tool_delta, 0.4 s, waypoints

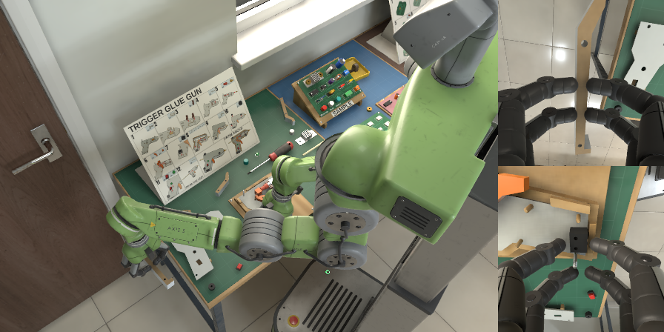R 65 1213 644, -15 98 -13, 66 0 -76, 26, tips 19 -24 147, 18 18 146, -18 11 145, -18 -11 145. L -279 1121 484, -1 100 -1, 71 1 70, 7, tips 18 12 130, 18 -11 130, -18 -11 130, -18 12 130. Base. Camera 2009, 0 81 58, 100 0 0

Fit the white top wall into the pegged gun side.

R527450453504505534492t500505499i500497500m500502500r500497500 L504612508499497546493t500496498i500511493m500512491r500489495 B500500500
